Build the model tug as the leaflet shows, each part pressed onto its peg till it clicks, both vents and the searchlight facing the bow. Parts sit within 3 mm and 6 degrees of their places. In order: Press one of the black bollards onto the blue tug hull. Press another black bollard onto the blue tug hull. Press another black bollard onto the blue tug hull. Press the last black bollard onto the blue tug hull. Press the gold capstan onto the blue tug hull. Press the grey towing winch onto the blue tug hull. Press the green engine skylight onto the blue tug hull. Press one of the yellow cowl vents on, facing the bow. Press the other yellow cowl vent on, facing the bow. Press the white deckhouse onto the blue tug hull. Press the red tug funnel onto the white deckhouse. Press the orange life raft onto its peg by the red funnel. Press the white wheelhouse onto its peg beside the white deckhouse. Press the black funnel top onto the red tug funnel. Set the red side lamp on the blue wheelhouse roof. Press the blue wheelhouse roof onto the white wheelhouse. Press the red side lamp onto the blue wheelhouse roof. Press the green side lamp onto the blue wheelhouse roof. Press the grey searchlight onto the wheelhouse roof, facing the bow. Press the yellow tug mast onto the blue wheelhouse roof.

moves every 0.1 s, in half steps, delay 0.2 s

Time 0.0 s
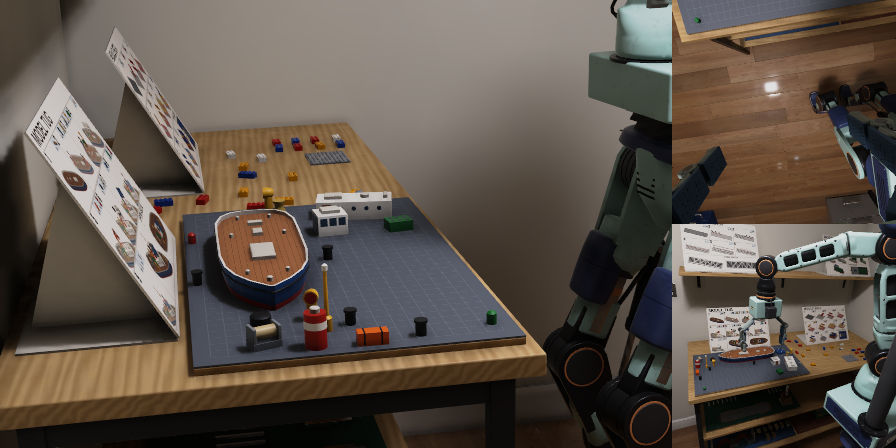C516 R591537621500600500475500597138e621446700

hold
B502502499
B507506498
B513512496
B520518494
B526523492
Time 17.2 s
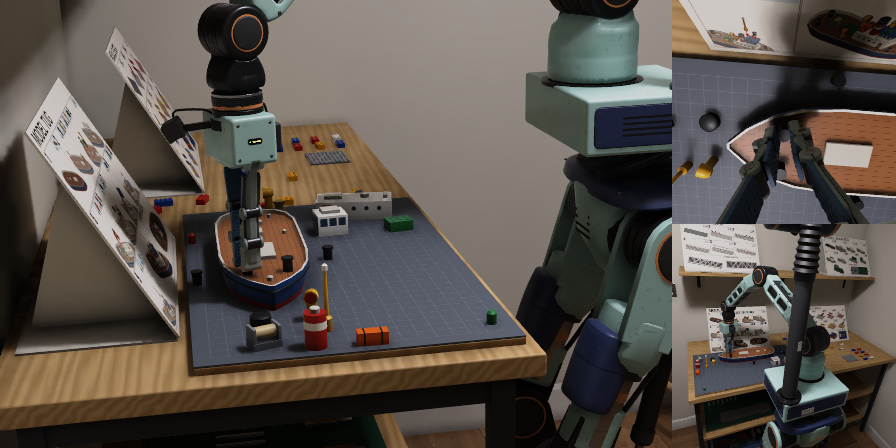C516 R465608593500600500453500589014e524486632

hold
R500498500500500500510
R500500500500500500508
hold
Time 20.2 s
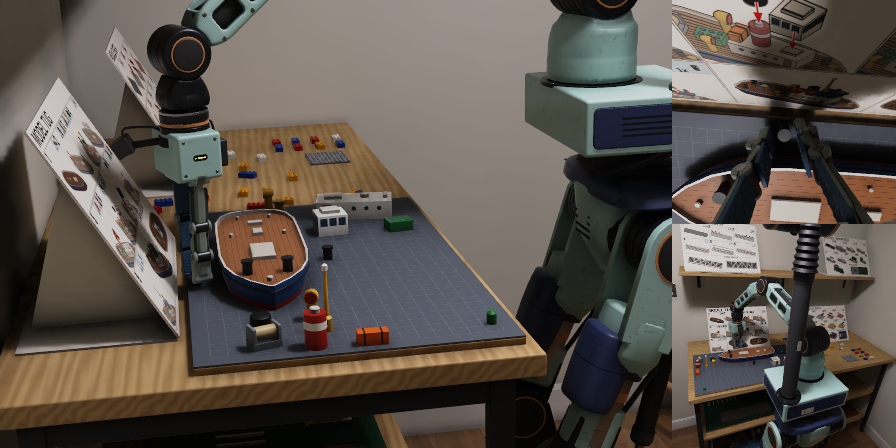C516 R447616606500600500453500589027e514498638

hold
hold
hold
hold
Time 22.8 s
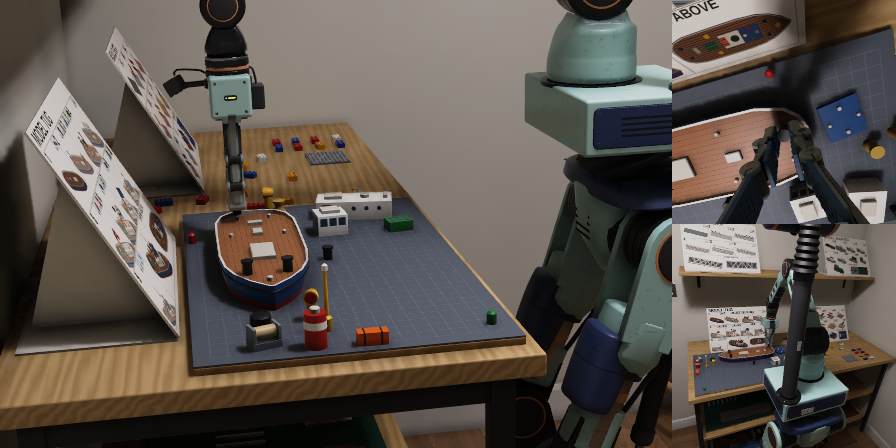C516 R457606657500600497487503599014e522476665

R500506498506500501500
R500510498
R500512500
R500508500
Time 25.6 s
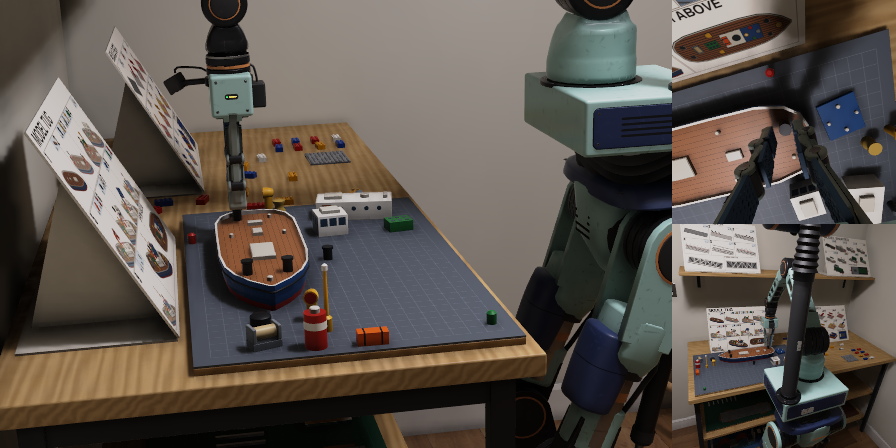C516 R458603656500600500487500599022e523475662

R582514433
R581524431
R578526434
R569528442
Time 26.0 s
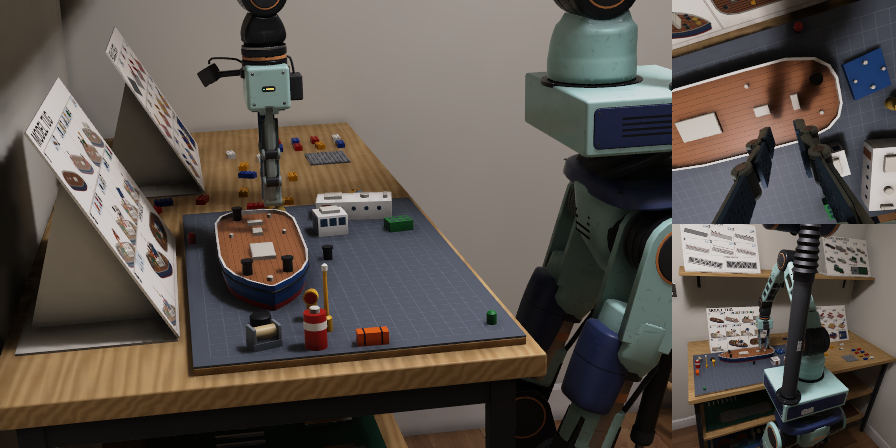C516 R473601643499600500487500599027e532467656

R555528453
R538530467
R521526483
R509516494
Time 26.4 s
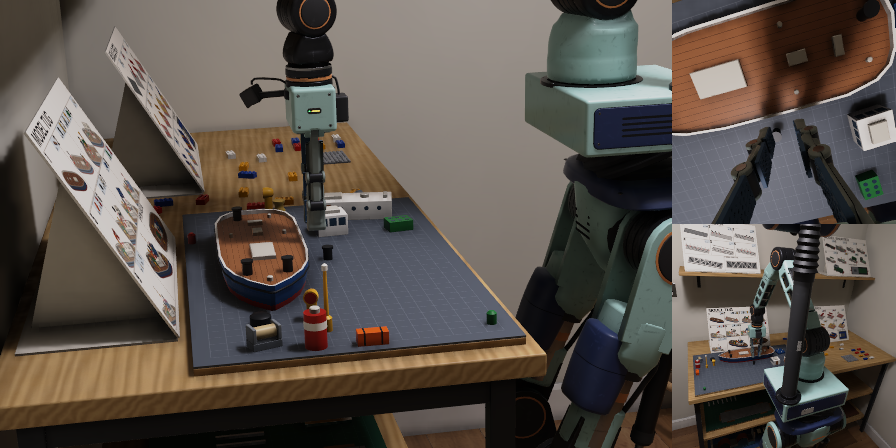C516 R487606631499600501487499599027e536465648

hold
hold
hold
R500510500
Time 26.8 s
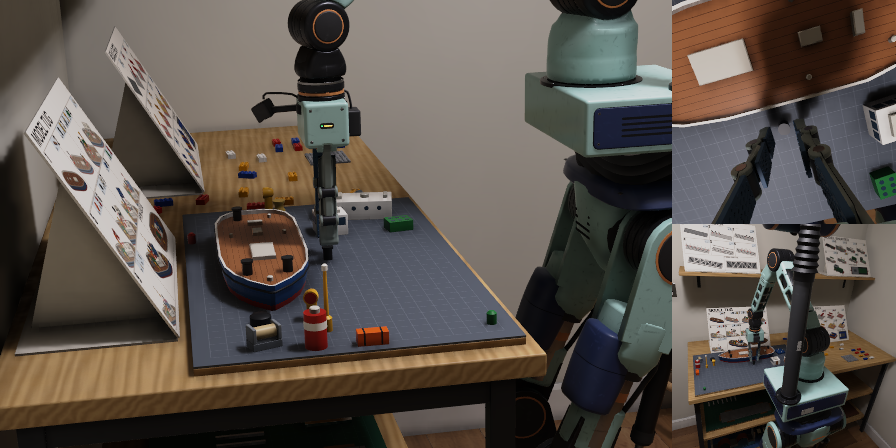C516 R491611628500600500487500599027e535467645

R500520500
R500522500
R498518500
hold
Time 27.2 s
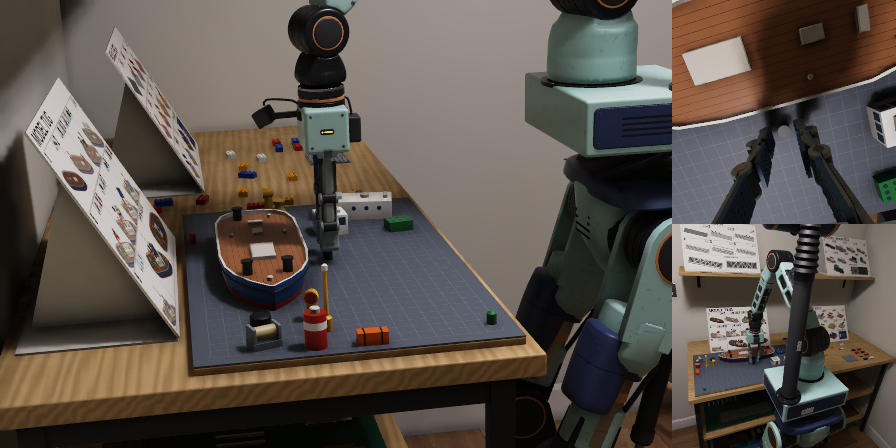C516 R491613628500600500487500599027e534468645

R500504502
R500500500500500500473
R500500500
hold
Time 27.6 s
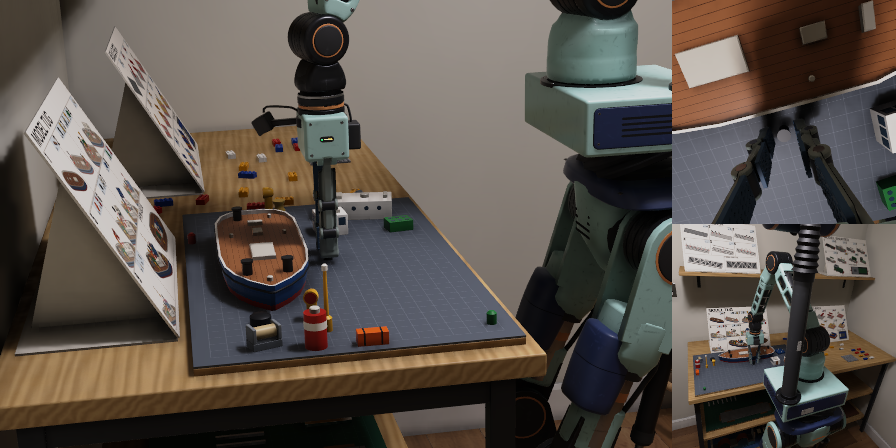C516 R491616628500600500487500599027e532470644

hold
hold
hold
hold
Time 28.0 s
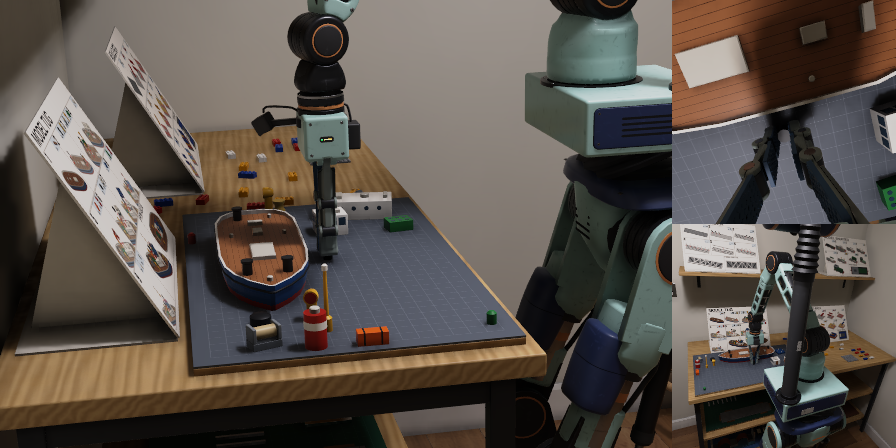C516 R491616628500600500487500599014e532470644

hold
R500478500
R497456505
R481444527
R464446549
R451462566
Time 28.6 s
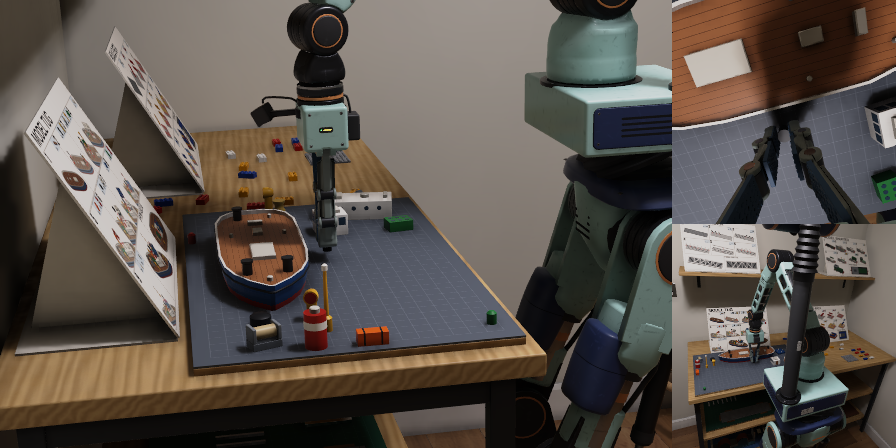C516 R491611628500600500487500599014e535467646

R447480575
R443492578
R444496574
R451502566
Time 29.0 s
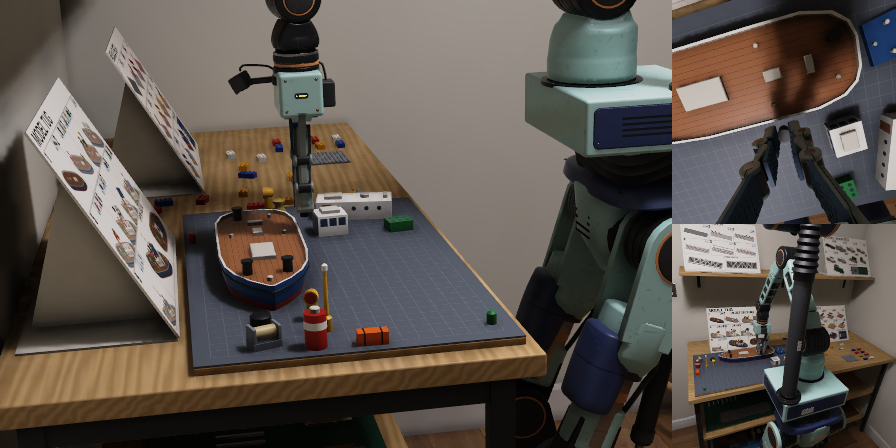C516 R481602641500600500487500599014e535464655

R461508556
R473516537
R484518520
R495514507
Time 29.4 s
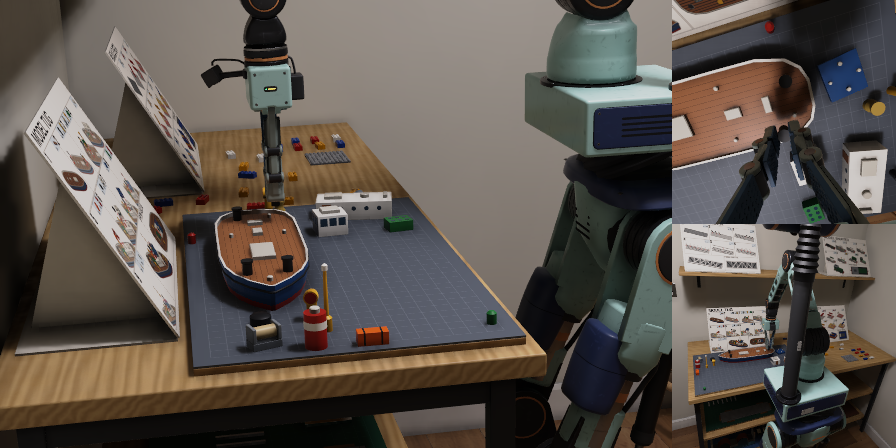C516 R471603656501600500487500599014e530468662

R498504502
hold
hold
R500504498
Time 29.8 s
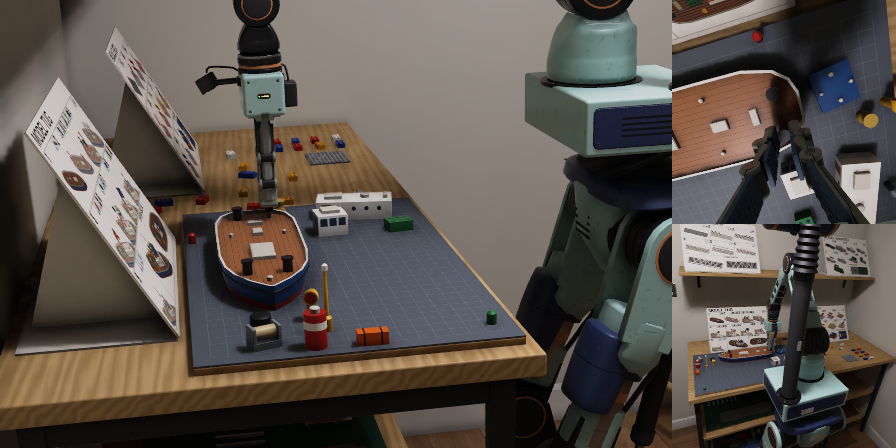C516 R469605659500600500487500599014e527470664

R500506498
R500510500
R500510500
R500508500
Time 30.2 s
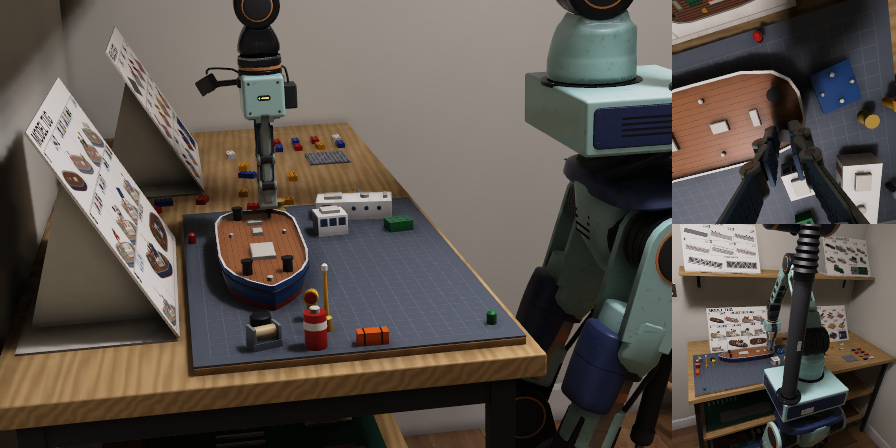C516 R469606658500600500487500599014e527470663

R500504500
hold
hold
R502510500
R502518500
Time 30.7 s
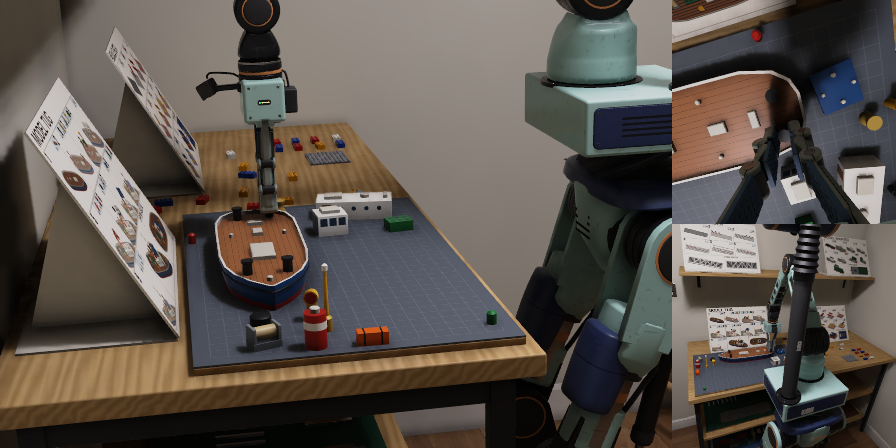C516 R469608659500600500487500599014e526471663

R504518499
hold
hold
R502508500
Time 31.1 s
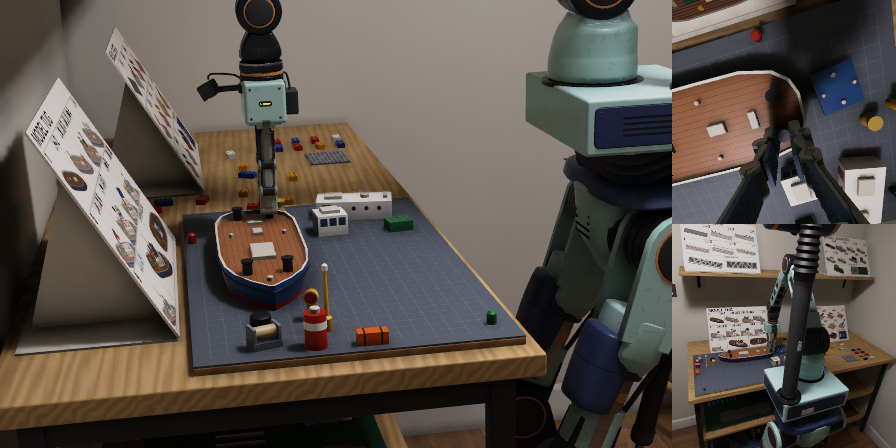C516 R469608659499600500487499599014e526471663

R500498500
R500496500
hold
hold
R500498500500500500510
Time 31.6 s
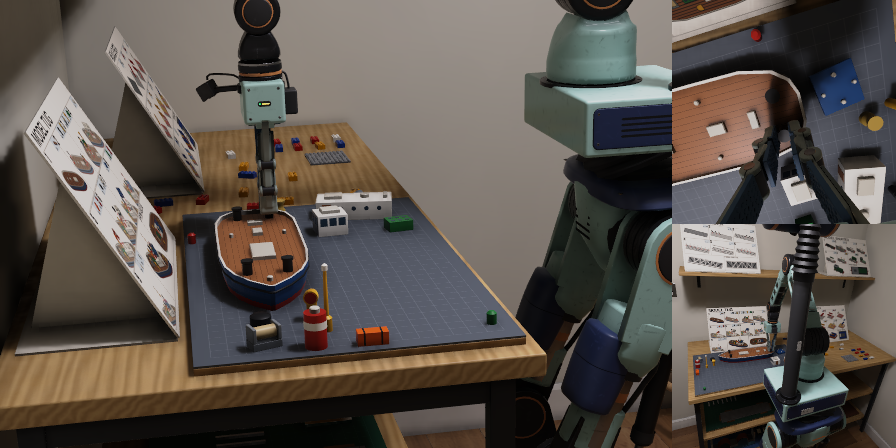C516 R469608659500600500487500599014e526471663

R500500500500500500508
hold
hold
hold
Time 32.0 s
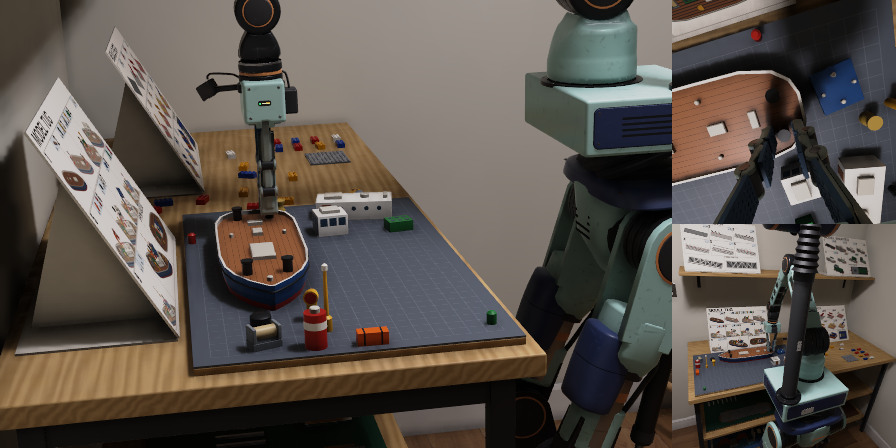C516 R469608658500600500487500599023e526471663

R500476502
R500456510500504500500
R503458542500522500500
R506476574500538500510
R508500592498546498500
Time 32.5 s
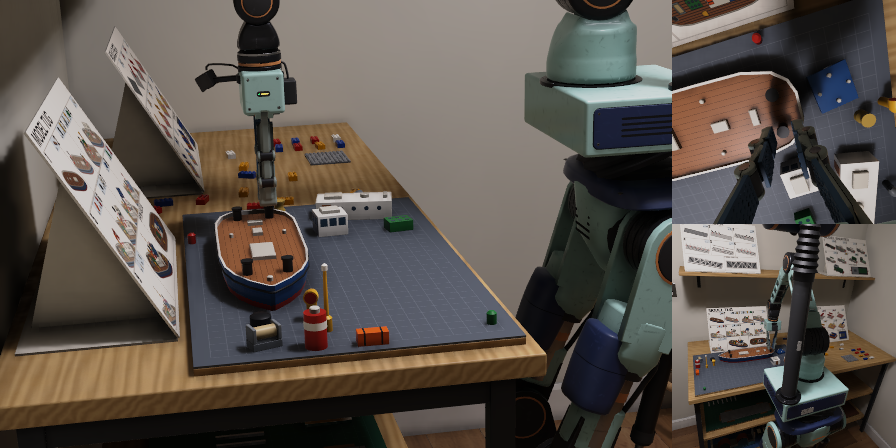C516 R469603659500600500488500599023e529469664

R508520594500548498500
R506532583500542500500
R504534565500534500500
R504530544502522500500
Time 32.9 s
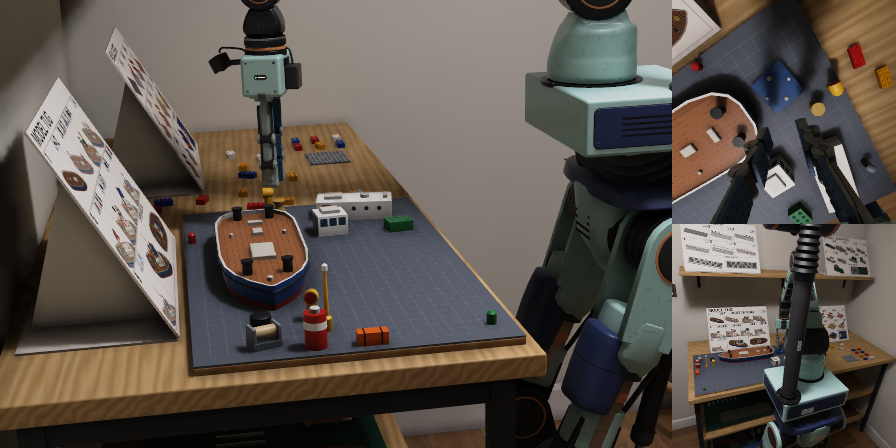C516 R470602677500600500520500598033e530468670

R501524524502512500500
R502514508
R500506502500502502500
R500500500
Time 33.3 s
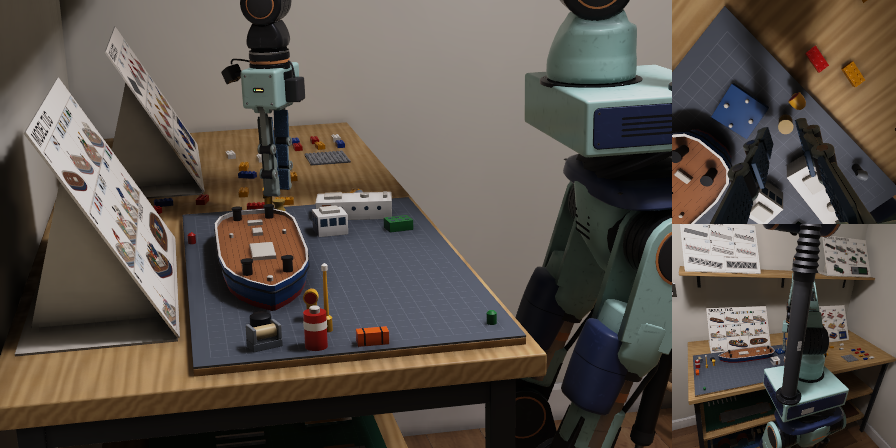C516 R471609688501600500537500593033e526472674

hold
R500500500
R500510500
R500518500
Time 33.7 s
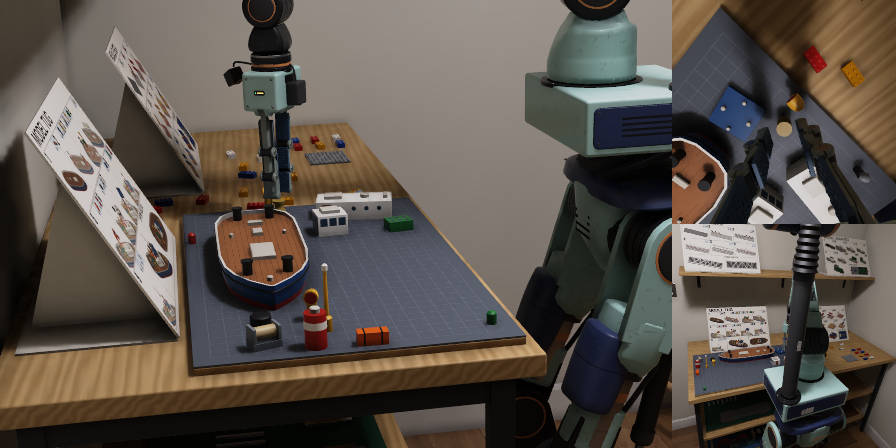C516 R471609688500600500538500592032e526472674

R498520500
R498518500
R500512500
hold
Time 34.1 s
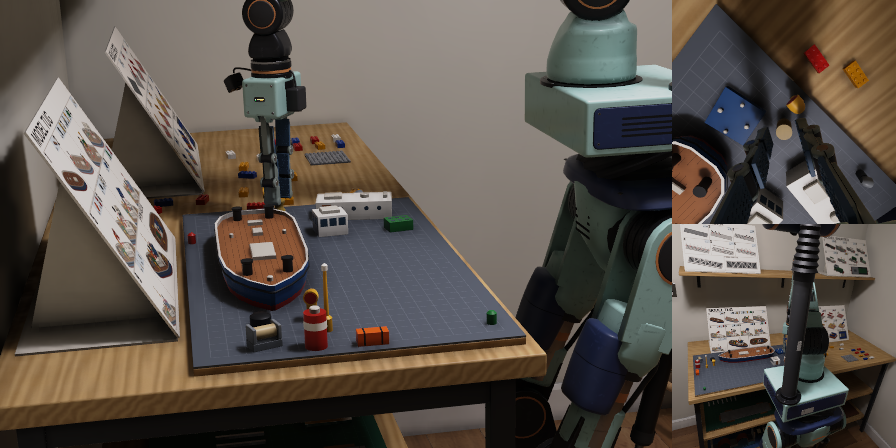C516 R471612688500600500538500592033e525473675

hold
R500500500500500500467
hold
hold
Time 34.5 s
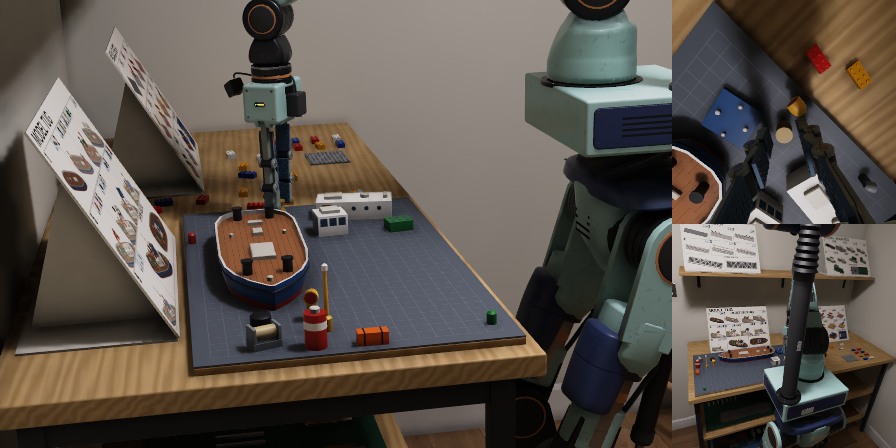C516 R471614688500600500538500592032e524474675

hold
hold
hold
hold
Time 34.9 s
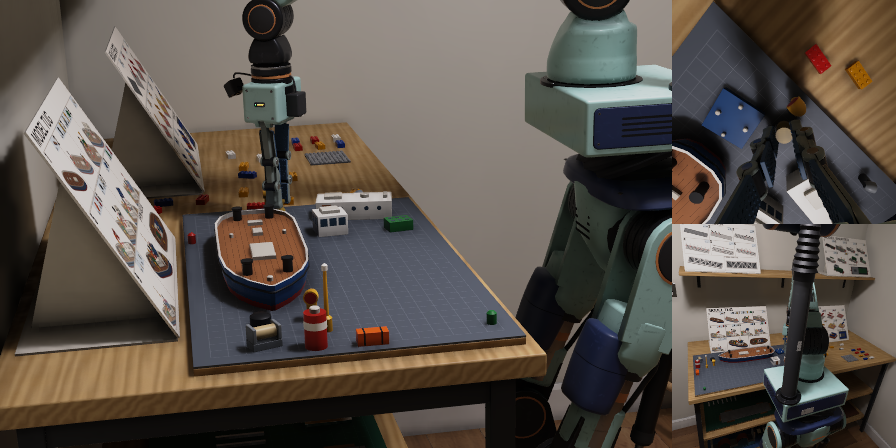C516 R471614688500600500538500592018e524474675

hold
R500476500
R501452496
R502436471500496500500
R502438444500492498500
R501454420500488498500
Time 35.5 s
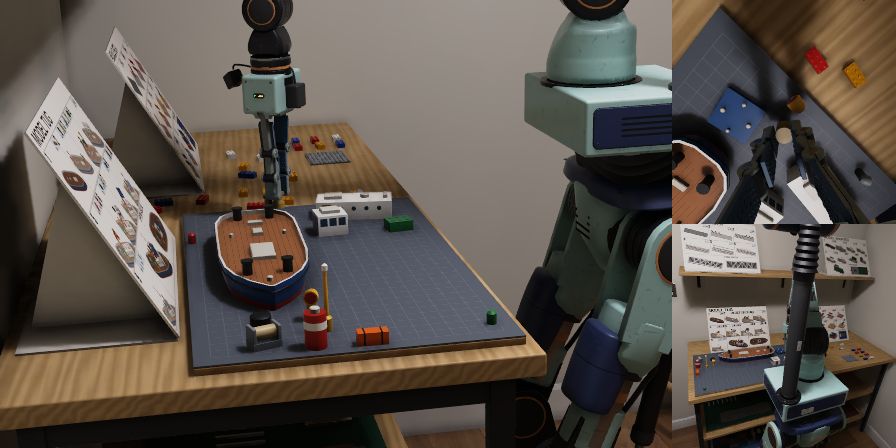C516 R471609688499600500538500592018e526471674

R502476405500486500500
R502490397500484500500
R502494397500484500500
R502496399500486500500
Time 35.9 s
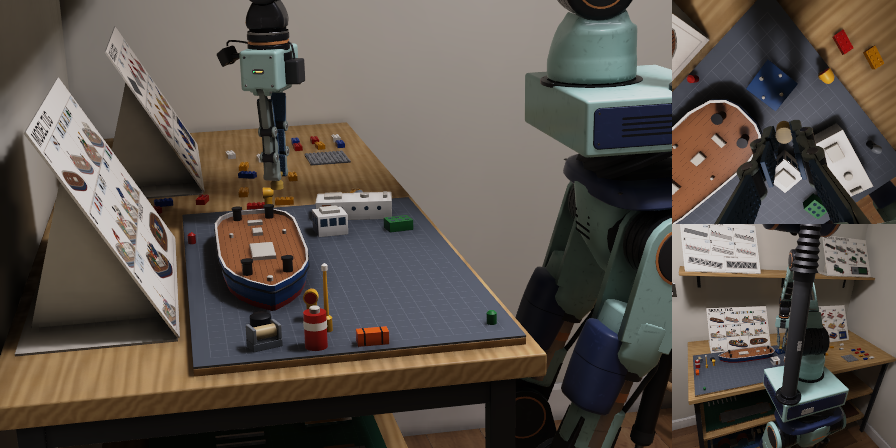C516 R471599672500600500530500595018e532465666

R502496399498486500500
R502496399498484500500
R500496400500484500500
R502496397500486500500
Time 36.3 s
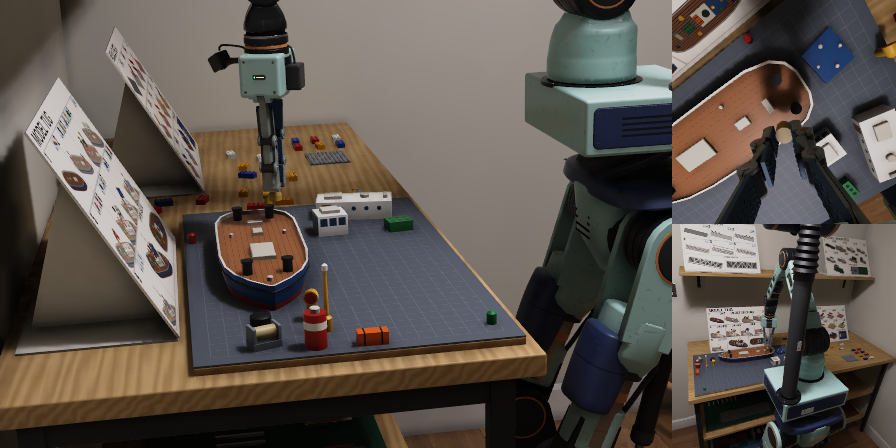C516 R472598650500600500519500598018e534465656

R502496397500486500500
R502496399498486500500
R502494397498484500500
R502494399500484500500
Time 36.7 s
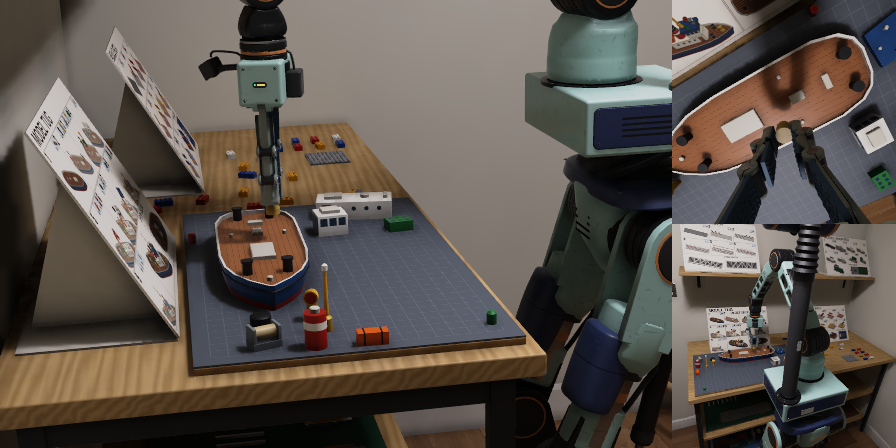C516 R472597628500600500508500600018e534467647

R502496399500486500500
R502500399498486500500
R501506402498486500500
R500518416500488500500
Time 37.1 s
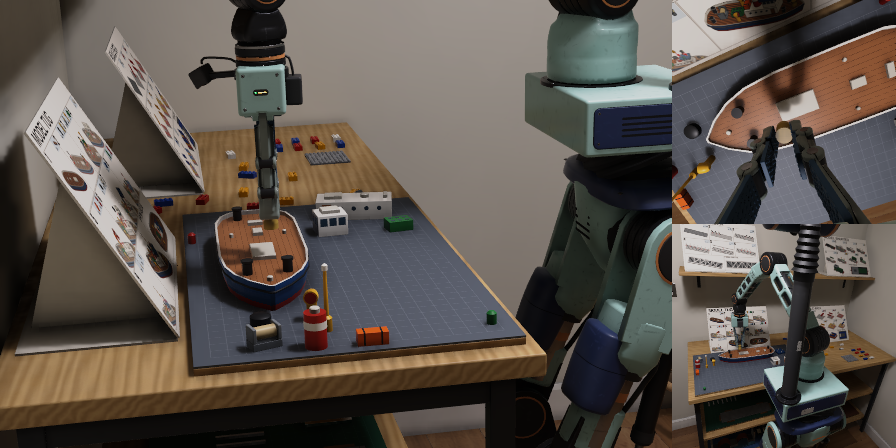C516 R472596605500600500497500600018e534471637

R501530438500490500500
R501534465
R501530485
R499516496
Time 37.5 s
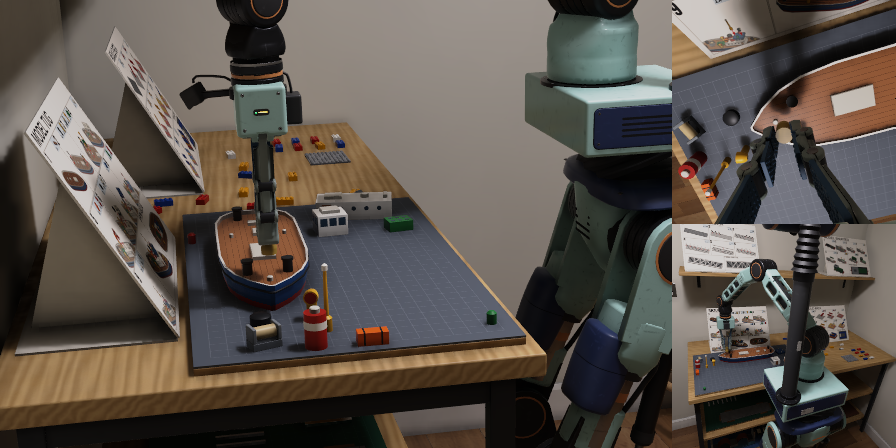C516 R473599587500600501488499599018e532479628

hold
R500500502500498500500
hold
hold
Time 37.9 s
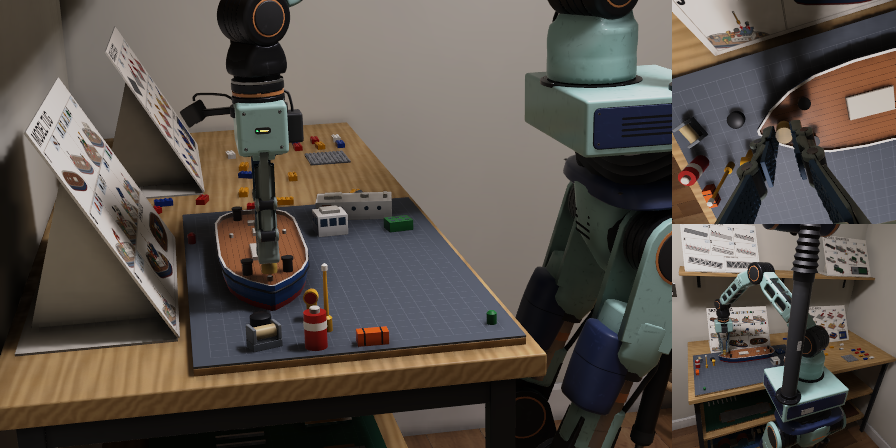C516 R473603585500600500487500599018e531481626

R500504500
R500508500
R500512500
R500512500
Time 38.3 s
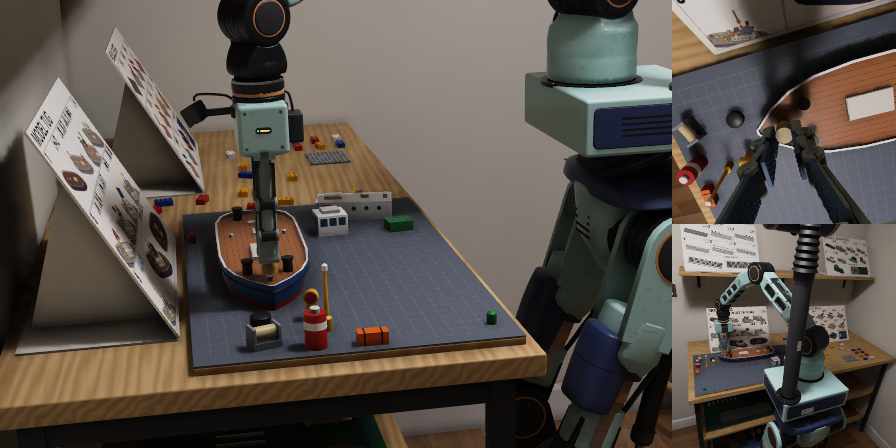C516 R473603585500600500486500599018e531481626

R500508500
hold
hold
R502510502
